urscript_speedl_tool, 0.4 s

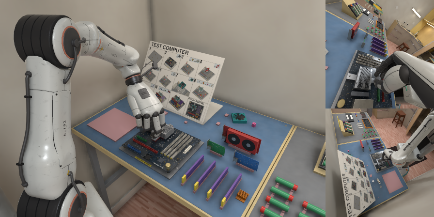R -58 593 734, 1 100 1, 53 0 -85, 9, tips 21 51 176, 34 80 178, 9 82 178, -14 57 84, -30 58 76. Base. Camera 667, -2 56 83, 100 4 0

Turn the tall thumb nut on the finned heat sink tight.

speedl(in_tool([0.000, 0.003, 0.003, 0.00, -0.01, 2.04]), a=5)
rq_move(255)
set_thumb([0.000, 0.000, 0.000])
set_index([0.000, 0.000, 0.000])
set_middle([0.000, 0.000, 0.000])
set_ring([0.000, 0.002, -0.008])
set_little([-0.001, 0.002, -0.006])
set_base([0.000, 0.000, 0.000])
